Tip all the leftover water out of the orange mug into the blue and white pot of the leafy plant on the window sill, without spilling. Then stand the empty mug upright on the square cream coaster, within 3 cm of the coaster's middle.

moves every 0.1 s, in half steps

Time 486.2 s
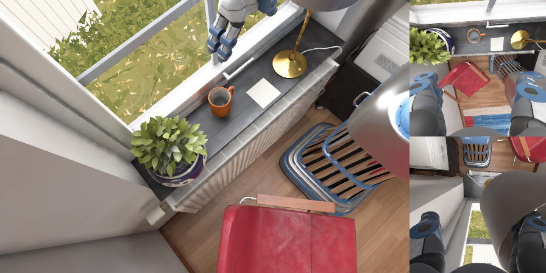C571 R591591410500600500424500435114t500428616i515570618m485570618e659568390 L512603340500600500576500565115t500572616i515429617m485429617e581571312

Li500501500m500501500
L500506500500504502500t500495500i500505500m500505500
L500516500500508504500i500505500m500505500
L498532502500518508500t500495500i500504500m500504500
R502498498 L496552502501530512500t500498501
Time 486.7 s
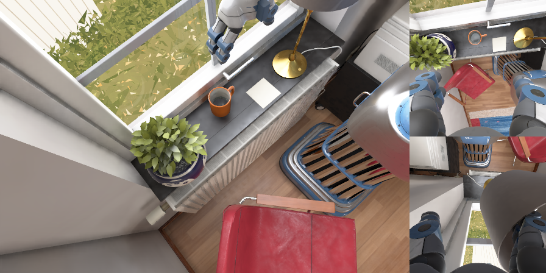C571 R591591410500600500424500435114t500428616i515570618m485570618e659568390 L511608340496600500583504556109t500567616i515435618m485435618e583569310

L494572504501540516500t500493502i500506501m500506501
L492586504501546520500t500498500i500501500m500501500
L492590504501550522500t500495501i500504501m500504501
L492590504499550522500t500503498i500498499m500498499
L492584504499550522500
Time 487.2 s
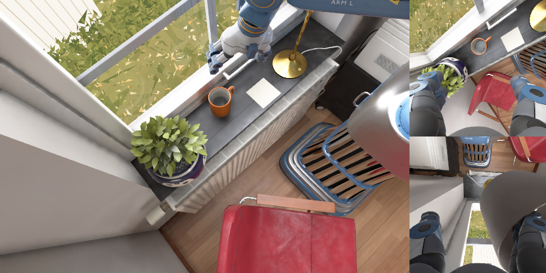C571 R591591410500600500424500435114t500428616i515570618m485570618e659568390 L509632341478597506597521515104t500564617i515437618m485437618e588566303

L492576502499550524500t500503499
L494560498497548526500
L496546494493544528500
L496536494493544532500
L496532494493544532500
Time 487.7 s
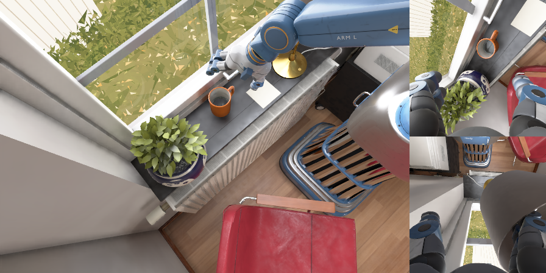C571 R591591410500600500424500435114t500428616i515570618m485570618e659568390 L507647340458589515585545471108t500566616i515436617m485436617e591564299

L496528492491544532500
L496528492491544532500
L496528492491542532500
L494528492491542532500
L494528494491544532500
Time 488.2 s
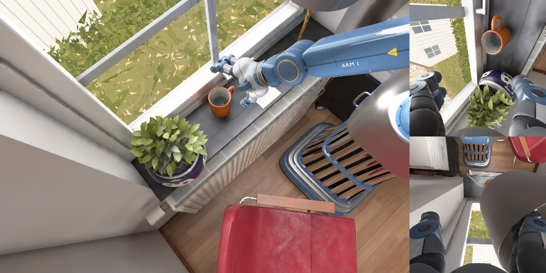C571 R591591410500600500424500435114t500428616i515570618m485570618e659568390 L506655338442576528549561437108t500566616i515436617m485436617e592564297

L496530492491544532500
L498530494493544532500e481508519
L496528492493544532500
R500500500 L494528492491544532500
L494530490491542532500
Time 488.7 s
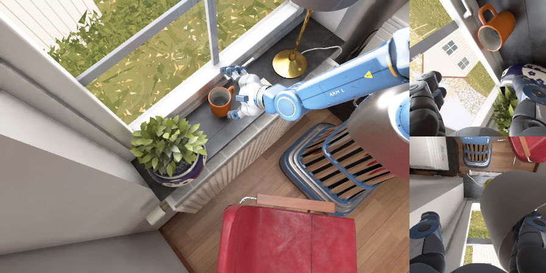C571 R591591410500600500424500435114t500428616i515570618m485570618e659568390 L505664336437561549499562421108t500566616i515436617m485436617e585568301

L494530492491542532500
L494530492491544532500
L496530492491544532500
L496528492493542532500
L494528492493542532500
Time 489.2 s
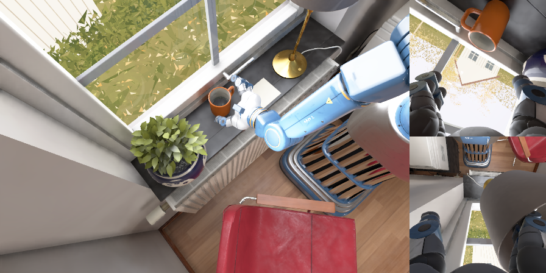C571 R591591410500600500424500435114t500428616i515570618m485570618e659568390 L504672334445548569450547427108t500566616i515436617m485436617e573578303

L494530492491544532500
L494530492491544532500
L494528492491544532500
L494528494491544532500
L494528494491542530500
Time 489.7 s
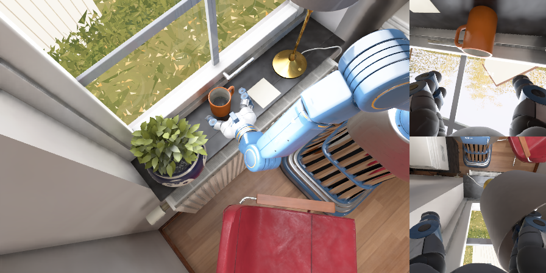C571 R591591410500600500424500435114t500428616i515570618m485570618e659568390 L502680332465541584413520454108t500566616i515436617m485436617e561592303

L496528492491540528500
L496524494493536526500
L496518496495526520500
L498512496495516514500
L500504498498510508500
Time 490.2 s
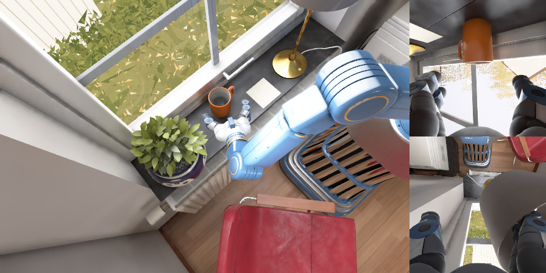C571 R591591410500600500424500435114t500428616i515570618m485570618e659568390 L501686330480541589403500478108t500566616i515436617m485436617e555602303

hold
L500500500
hold
Li500501500m500501500
L500500502t500496500i500506500m500506500
L498506508
L495516516t500496500i500505500m500505500
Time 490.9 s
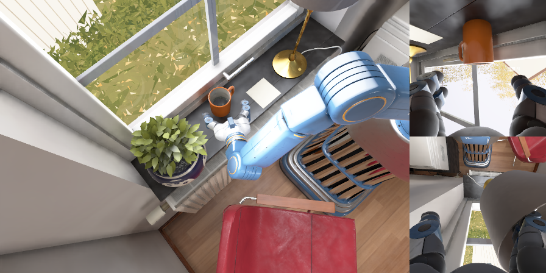C571 R591591410500600500424500435114t500428616i515570618m485570618e659568390 L501686331480541589402500478101t500563616i515440617m485440617e555603303

L493524526t500496499i500505500m500505500
L492534536t500496499i500506500m500506500
L490540540t500496500i500506500m500506500
L488542542t500495500i500506500m500506500
L488542544t500494500i500506500m500506500
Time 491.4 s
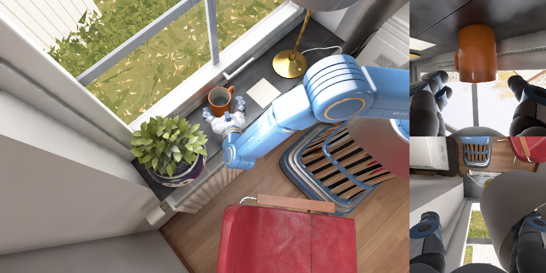C571 R591591410500600500424500435114t500428616i515570618m485570618e659568390 L498696341481541589402500479088t500558616i515447617m485447617e552611307

L490538542i500506500m500506500
L492534536t500495500i500506500m500506500
L495526526t500495500i500506500m500506500
L495516516t500494500i500505500m500501500
L496508508500498500500t500495500i500505500
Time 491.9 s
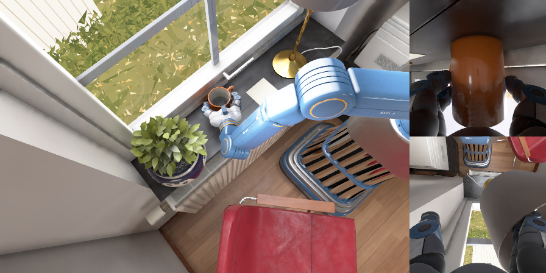C571 R591591410500600500424500435114t500428616i515570618m485570618e659568390 L496704349481541589402500479075t500550616i515454617m485453617e550619311

Li500503500m500503500
Lt500491500i500508500m500510500
Lt500484499i500513499m500515499
Lt500483498i500515498m500515498
Lt500482497i501516498m500516498
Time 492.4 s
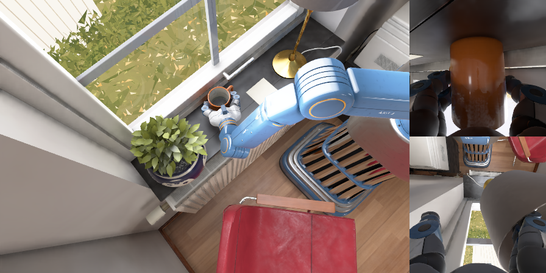C571 R591591410500600500424500435114t500428616i515570618m485570618e659568390 L496705350480541589402500478071t500548616i515455617m484454617e549619311

hold
hold
L504494500
L508486500
L512472503500502500500
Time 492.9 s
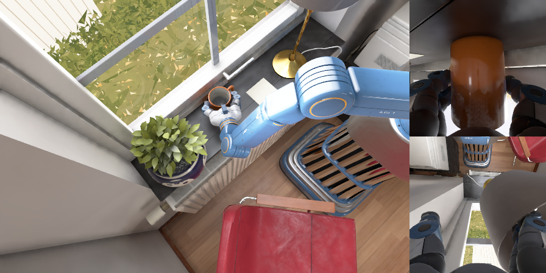C571 R591591410500600500424500435114t500428616i515570618m485570618e659568390 L496704350480541589403500478071t500548616i516456617m485454617e550617311

L516458503
L520450493498500498500
L525452479
L526458457496496500500
L527468433494494500500i499515498
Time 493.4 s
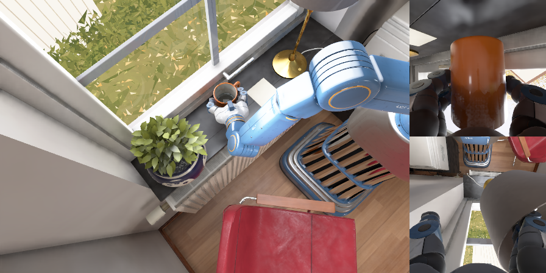C571 R591591410500600500424500435114t500428616i515570618m485570618e659568390 L502693346479543588403501477071t500548616i516456617m486454617e554604310

L528474413492492498500
L528478405492492498500
L528480401492490500500
L530480401490490500500
L528480401490490498500
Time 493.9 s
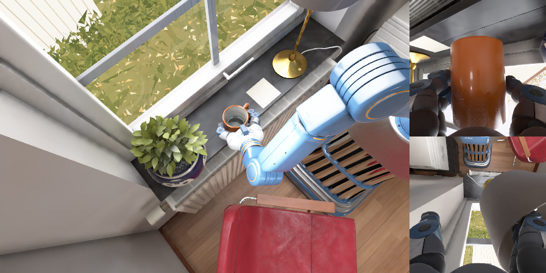C571 R591591410500600500424500435114t500428616i515570618m485570618e659568390 L510687320472551582405499468071t500548616i516456617m486454617e560594300

L526480403490490500500
L516478407488490499500e515482479
L502476416486490499500e513484487
L485476435484492499500e512484491
L472476451484492499500
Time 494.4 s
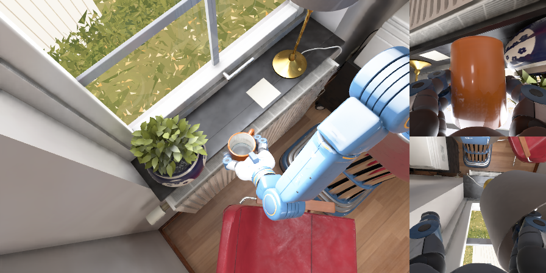C571 R591591410500600500424500435114t500428616i515570618m485570618e659568390 L512681297465560572409496460071t500548616i516455617m485454617e564589294

L473480469486494499500
L481486483490496500500
L490492494
L498496498
hold
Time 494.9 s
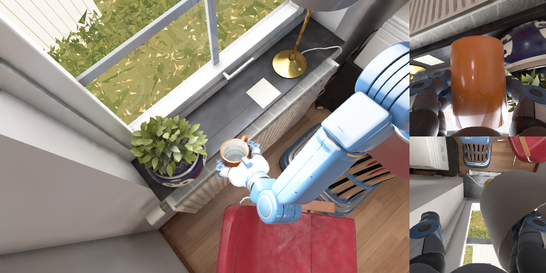C571 R591591410500600500424500435114t500428616i515570618m485570618e659568390 L507679292464565566410493457071t500548616i516455617m485454617e565587294

hold
L494494494498500500500
L483490483494498502500
L469486469490496502500
L456480458486494501500
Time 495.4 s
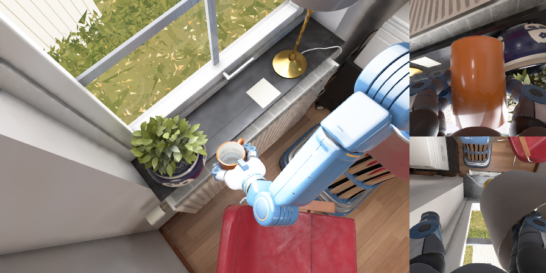C571 R591591410500600500424500435114t500428616i515570618m485570618e659568390 L503677288462568563411491456071t500548616i516455617m485454617e565588294

L442476445480494501500i498515497m498516497
L435472439478494501500
L435472439478492501500
L434474443478492501500
L436476461476494501500
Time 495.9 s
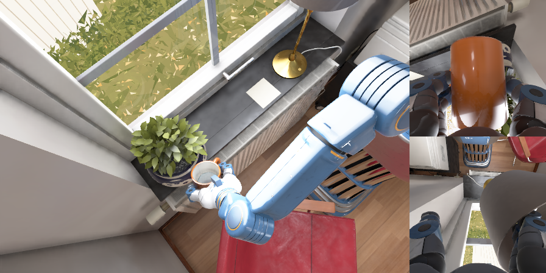C571 R591591410500600500424500435114t500428616i515570618m485570618e659568390 L486671273458579546413481454070t500548616i514455617m484455617e561594294

L441480479476496501500
L448482498476498501500
L455486512476498499500i500515497m500515498
L465488519478498499500
L477490519478500499500
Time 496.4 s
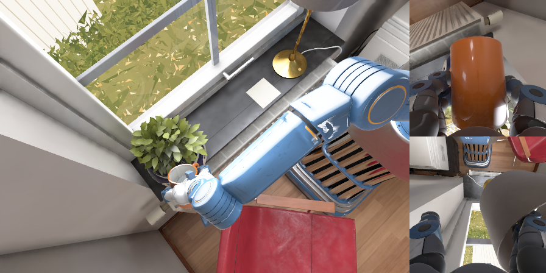C571 R591591410500600500424500435114t500428616i515570618m485570618e659568390 L473667272458586528414473457070t500548616i514455617m484455617e557599300

L487492513480500497500
L491492512482500497500
L496492510482500499500
L498490508482500499500
L500490506484500497500
